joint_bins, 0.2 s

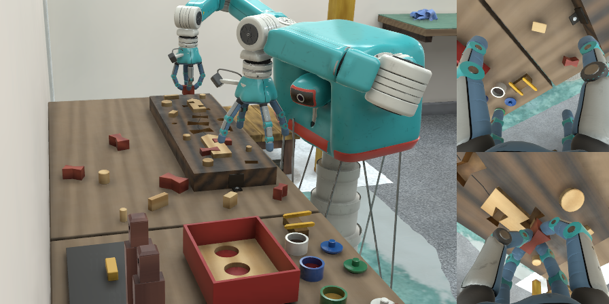R joints 99 103 -89 133 -75 81 -35, 330 -385 111, -1 0 -100, -11 -99 0, 5, tips 0 -8 122, 21 0 122, 0 10 122, -21 0 122. L joints 84 76 -55 114 -74 101 -31, 417 282 183, 0 0 -100, 0 -100 0, 126, tips 0 73 123, 73 0 123, 0 -73 123, -73 0 123. Torso joints 317. Base. Camera 938 1355 599, -37 -86 -36, -92 39 3

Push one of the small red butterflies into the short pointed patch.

122 136 126 135 120 111 126 0 128 128 128 128 128 128 128 128 128 128 128 128 128 128 128 128 128 128 129 255 128 128 128 128 128 128 128 128 128 128 128 128 128 128 128 128
